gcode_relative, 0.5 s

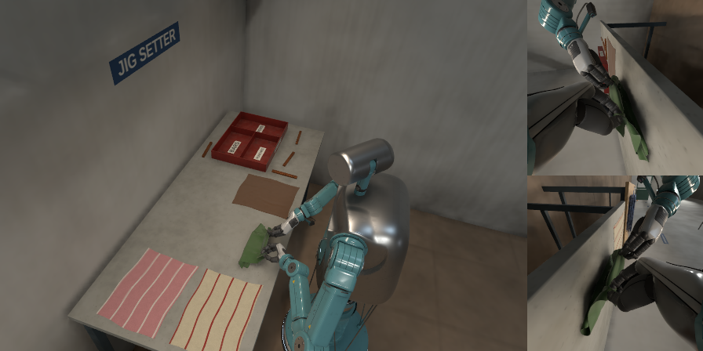R 382 -66 52, 78 1 -62, 9 99 13, 0, tips 16 48 120, 21 60 125, 4 57 125. L 369 78 55, 79 2 -62, -12 98 -13, 0, tips 16 -48 121, 20 -60 125, 4 -56 125. Base. Camera 168 943 1292, 20 -73 -66, -95 -31 6

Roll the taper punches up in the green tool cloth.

T1 G91 G1 X-0.9 Y-0.6 Z-23.0 A-1.2 B-6.7 C1.3 S0.0
T2 G91 G1 X-1.6 Y-0.3 Z-25.4 A1.8 B-7.0 C-1.3 S0.0
